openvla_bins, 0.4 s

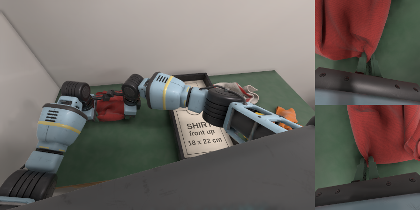R -145 50 697, -27 58 77, -11 -81 57, 8. L -289 66 686, -1 56 83, 13 83 -55, 7. Base. Head -15 52. Camera 1399, 0 -62 -79

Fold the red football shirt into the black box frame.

128 127 129 129 128 128 15 128 126 129 128 128 128 16 128 128 128 128 128
